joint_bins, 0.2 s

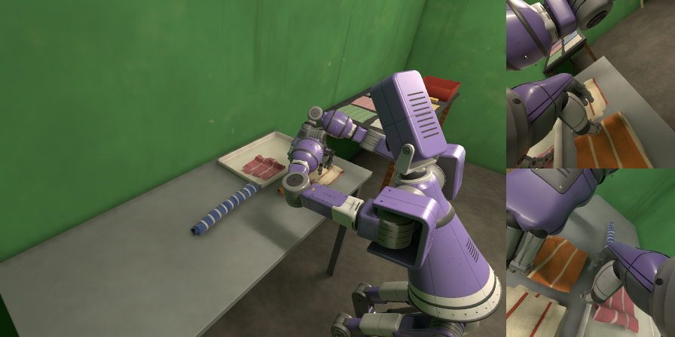R joints 105 37 -56 63 101 -91 -65, 594 -186 951, 0 0 -100, 1 100 0, 47, tips 15 16 124, 21 78 125, 4 78 125, -13 79 122. L joints 110 3 -75 82 87 -67 -16, 465 -189 952, 0 0 -100, 1 100 0, 47, tips 15 -16 124, 21 -78 125, 4 -78 125, -12 -79 122. Torso joints 375. Base. Camera 3 902 1702, 52 -65 -56, -76 -65 5

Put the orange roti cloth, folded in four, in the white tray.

122 129 128 136 127 133 131 116 128 131 128 128 127 128 128 127 128 128 125 128 123 133 126 135 124 131 130 117 128 125 128 128 129 128 128 129 128 128 130 128 128 128 128 128
